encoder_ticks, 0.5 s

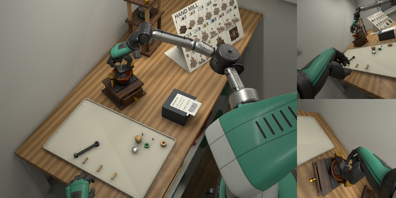R joints 118 68 -90 77 92 -67 0, 624 -432 1015, 3 -1 -100, 99 15 2, 7, tips 17 32 105, 18 63 109, 7 46 62, -11 43 56, -22 42 51. L joints 67 48 -43 94 115 -57 -35, 564 85 968, 1 -55 -83, -41 76 -51, 16, tips 15 -32 124, 21 -62 125, 4 -62 125, -13 -63 122, -28 -65 109. Torso joints 175. Base. Camera 256 473 2004, 16 -61 -78, -97 -25 -1
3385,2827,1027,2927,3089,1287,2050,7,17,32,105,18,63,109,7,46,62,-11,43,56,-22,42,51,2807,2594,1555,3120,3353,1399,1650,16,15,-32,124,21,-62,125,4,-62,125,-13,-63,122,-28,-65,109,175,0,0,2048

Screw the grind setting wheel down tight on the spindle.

3384,2827,1027,2927,3089,1290,2050,9,17,31,106,18,64,109,7,46,62,-11,44,55,-21,41,51,2807,2593,1554,3119,3353,1399,1649,16,15,-31,124,21,-62,125,4,-63,125,-13,-63,122,-28,-64,109,175,0,0,2048
